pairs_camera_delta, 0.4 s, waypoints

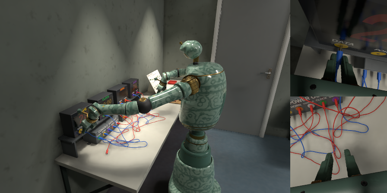R 116 -12 1604, -36 81 47, 39 -33 86, 26. L -397 227 1098, -50 70 50, 40 -32 86, 12. Base. Camera 753, -2 -94 -34

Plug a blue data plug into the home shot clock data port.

R: position x=-1 y=+0 z=+0 | L: position x=-12 y=-2 z=+5 rotation rx=+0.2 ry=-0.4 rz=+0.5 grip=-12
